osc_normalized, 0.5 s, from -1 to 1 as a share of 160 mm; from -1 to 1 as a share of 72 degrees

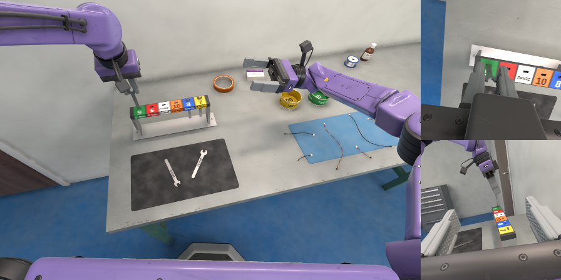R 601 -107 226, -13 98 16, 99 13 0, 94. L 564 244 196, 25 7 -97, 24 -97 -1, 20. Camera 120 1 600, 55 1 -83, 2 -100 0

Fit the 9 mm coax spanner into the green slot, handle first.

[0.000, 0.000, 0.000, 0.000, 0.000, 0.000, -1.00, -0.001, -0.004, -0.308, 0.000, 0.000, 0.000, 1.00]
